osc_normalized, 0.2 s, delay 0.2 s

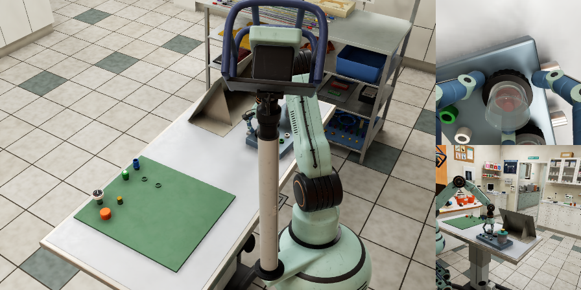R 476 -141 54, -1 0 -100, 92 -40 -1, 60, tips 0 -38 146, 33 19 147, -33 19 146. Base. Camera -721 733 1225, 67 -37 -64, -49 -87 0

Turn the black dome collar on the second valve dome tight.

[0.000, 0.000, 0.000, 0.000, 0.000, 0.000, 0.29, 0.000, 0.016, 0.000, -0.013, -0.007, 0.000, 0.013, -0.007, 0.000, 0.000, 0.000, 0.000]
